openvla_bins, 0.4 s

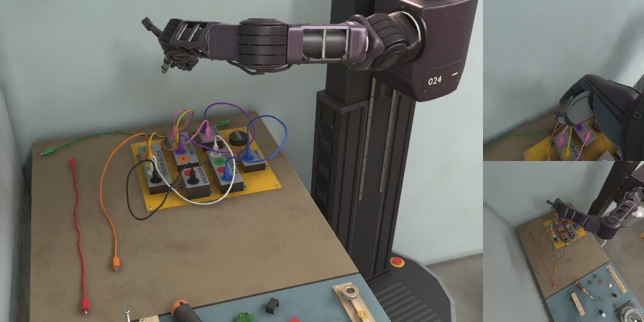R -176 -230 1468, -49 48 72, 57 -45 69, 9, tips 12 24 104, 13 55 105, 6 37 62, -8 34 55, -18 33 50. Base. Camera 829, -1 -84 -55

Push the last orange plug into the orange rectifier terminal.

124 147 105 118 106 92 26 128 128 128 128 128 128 128 128 128 128 128 128 128 128 128 128 128 128
